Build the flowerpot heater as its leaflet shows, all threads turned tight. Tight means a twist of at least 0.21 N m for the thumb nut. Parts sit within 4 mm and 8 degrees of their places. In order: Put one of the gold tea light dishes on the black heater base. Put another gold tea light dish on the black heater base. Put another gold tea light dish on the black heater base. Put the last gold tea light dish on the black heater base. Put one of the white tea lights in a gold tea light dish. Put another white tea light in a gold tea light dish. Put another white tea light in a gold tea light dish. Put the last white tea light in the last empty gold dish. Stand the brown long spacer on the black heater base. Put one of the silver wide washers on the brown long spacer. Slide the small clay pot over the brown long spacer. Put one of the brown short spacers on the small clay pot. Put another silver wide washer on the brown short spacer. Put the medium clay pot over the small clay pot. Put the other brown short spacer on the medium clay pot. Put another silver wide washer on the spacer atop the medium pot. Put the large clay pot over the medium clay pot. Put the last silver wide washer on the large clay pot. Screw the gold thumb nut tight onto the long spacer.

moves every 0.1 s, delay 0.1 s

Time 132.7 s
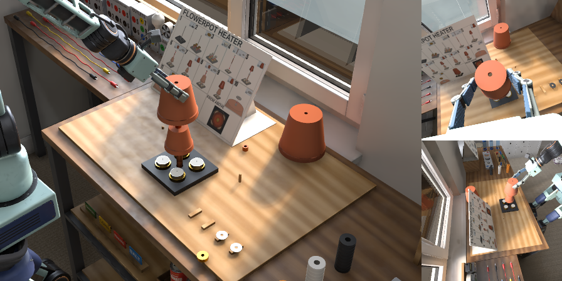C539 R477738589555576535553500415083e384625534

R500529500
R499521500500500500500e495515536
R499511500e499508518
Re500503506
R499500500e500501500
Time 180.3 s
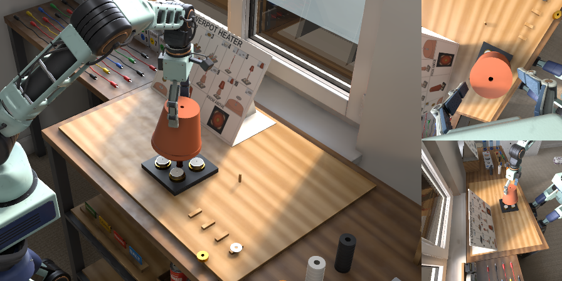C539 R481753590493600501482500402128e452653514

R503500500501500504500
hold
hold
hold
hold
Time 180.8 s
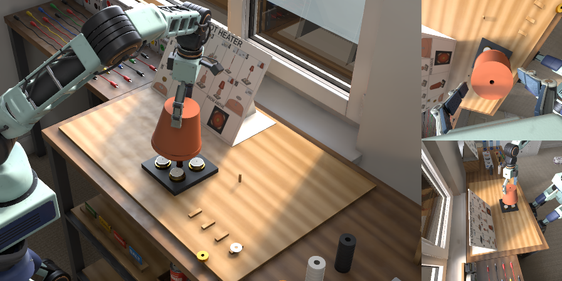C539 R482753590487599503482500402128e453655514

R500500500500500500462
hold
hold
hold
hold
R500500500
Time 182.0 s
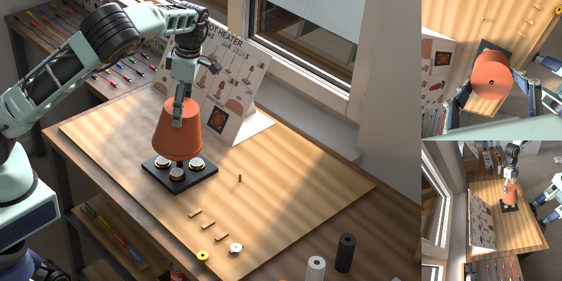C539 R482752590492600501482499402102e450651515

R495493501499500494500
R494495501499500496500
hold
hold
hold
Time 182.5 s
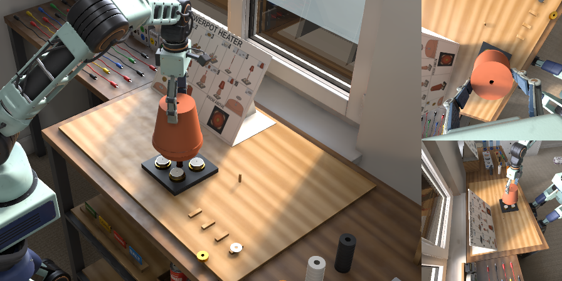C539 R479751590500600499482499402102e447648516

hold
hold
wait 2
R500499500
R500501500
R500503500
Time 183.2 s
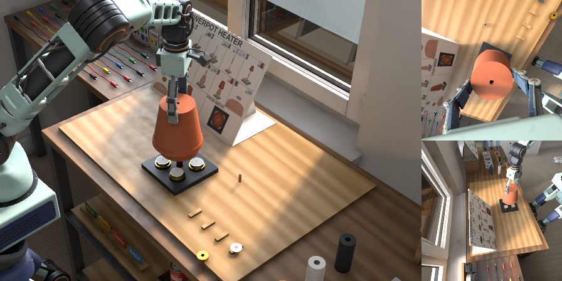C539 R479751590500600499482499402102e448649516

R499504500
R499504500
R500503500500500499500
R500502500
hold
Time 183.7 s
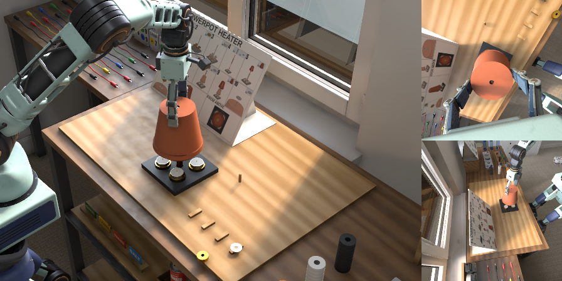C539 R479754590501600499482499402102e448649517

hold
R500498499
hold
hold
R500505500
R500511500
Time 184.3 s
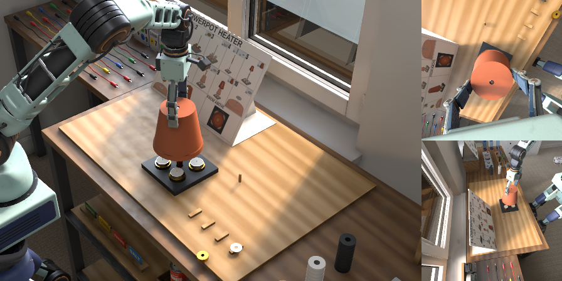C539 R479754590501600499482499402102e448649517

R499512500
R499507500
R500502500
hold
hold
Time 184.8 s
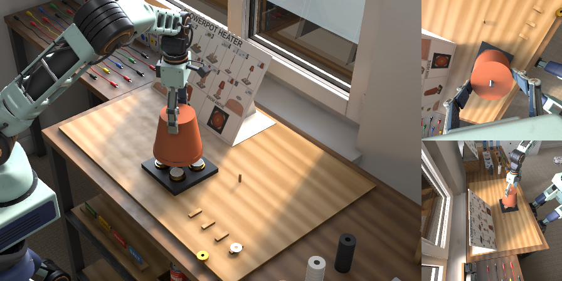C539 R479759590500600499482499402102e450651518

hold
R500499500
R500501500500500500520
hold
hold
hold
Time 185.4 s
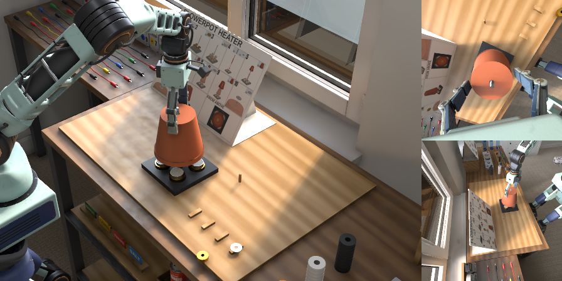C539 R479759590500600499482499402122e450651518

hold
hold
R500489499
R500478498500500500496e495494494
R503474493
R508477485500499500490
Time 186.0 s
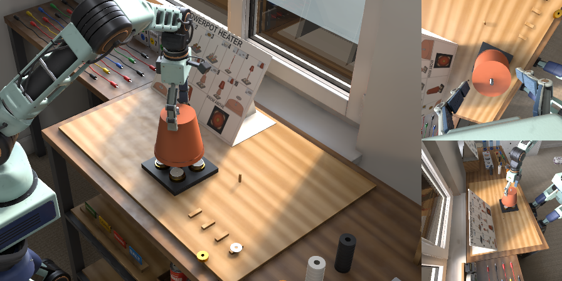C539 R480753590501600499482499402118e447648515

R514484472500496501500
R520491460500494501488
R523498453500491500500e498499468
R524504452499489500484e500504468
R524511453499488500500e502507470
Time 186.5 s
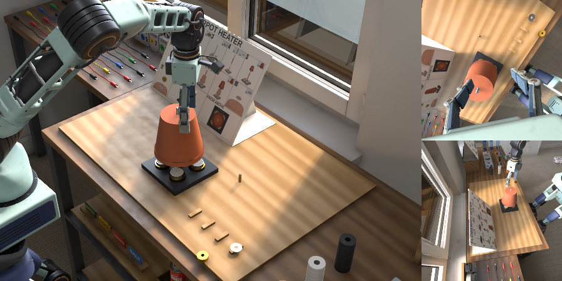C539 R489747570500600499493499400099e445646500

R523518454500488500485e504510471
R522523455500488500500e506513472
R522527456499488500485e508516474
R522529458499489499500e508518476
R521530458500489499485
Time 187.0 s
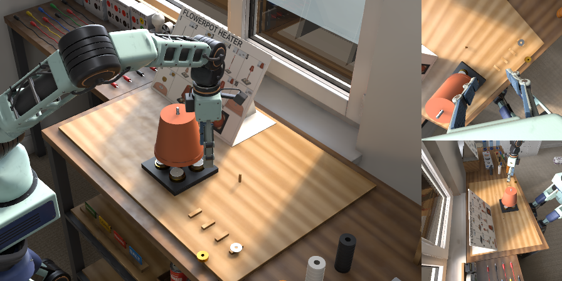C539 R501759546500600499516499401070e448654485

R521530459500488500500
R521529459500488500489
R520530460500489499500e507523478
R520531460500490499489e507525478
R518533464499493499500e507525483
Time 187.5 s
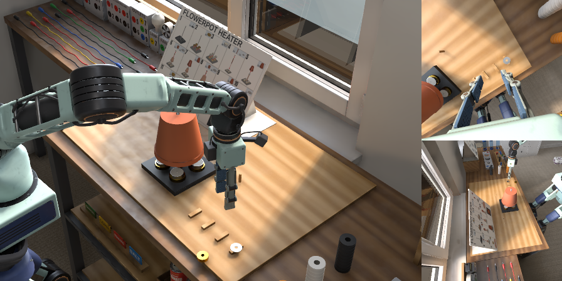C539 R512775524500600500537500407050e452667473

R514532472499496499500
R508528484
R503523494
R500513500
R500504501500500500500
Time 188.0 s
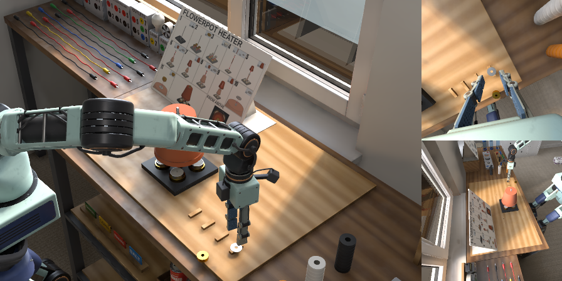C539 R517791513500600499542500409043e456676470

hold
hold
hold
R500507500
R500515500
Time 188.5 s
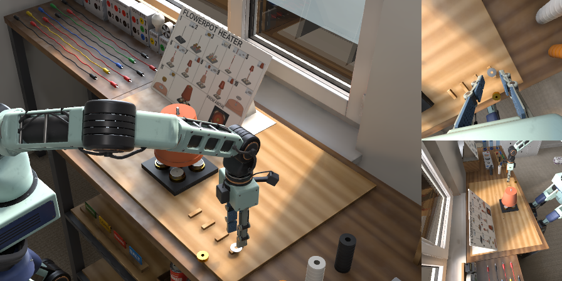C539 R517792513500600500542500409043e456676470

R500519500
R500518500e505512499
R500513500e503510498
R500508500
R500504500
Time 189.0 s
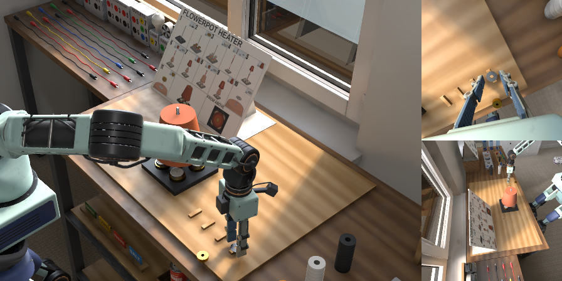C539 R517800513500600500542500409043e458682470

hold
hold
R500499500500500500480
hold
R500500500
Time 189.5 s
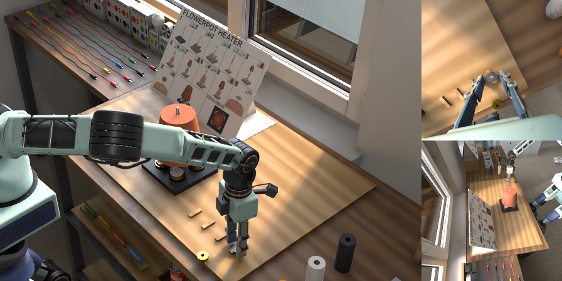C539 R517800513500600500542500409033e458682470

hold
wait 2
R500500500500500500493
hold
hold
R500500500500500500504
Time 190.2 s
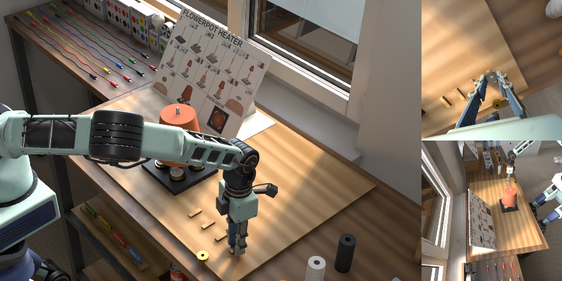C539 R517800513500600500542500409028e458682470

hold
hold
R500490500
R499480502
R495475510
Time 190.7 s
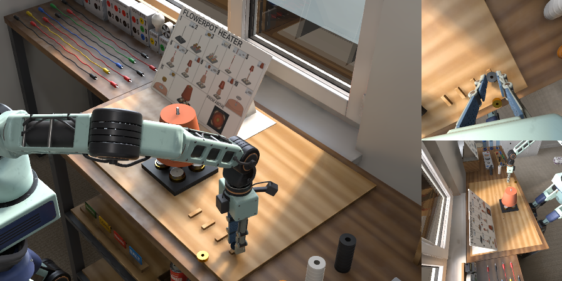C539 R517796514500600500542499409027e457679470

R491475519
R487471528e495480509
R483467533500501500500e494478512
R482467535e493477515
R482466537500501501500e494478517
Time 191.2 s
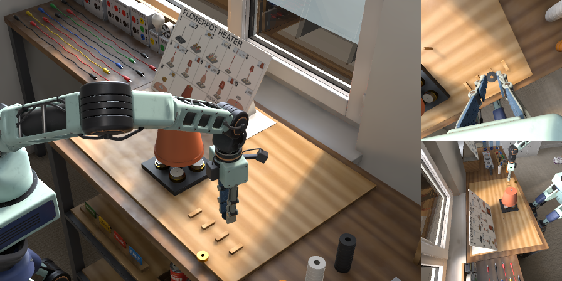C539 R510780528501600499541499409027e454667476

R482466538500502501500e494479518
R482468537e494481518
R481469537e494483518
R481468539501501500500e494483519
R481469538500502501500e494485520
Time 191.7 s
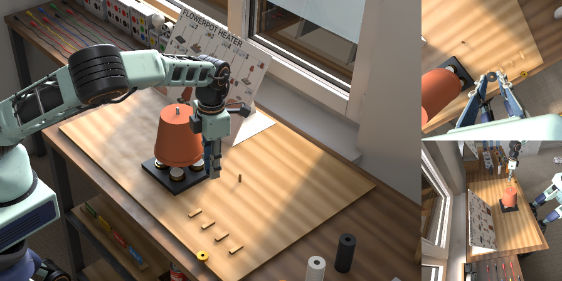C539 R500762549501600499539499408027e450656486

R481469538e494486521
R481470539500501500500e495488521
R480471541
R480475541501501500500
R480477541501501501500
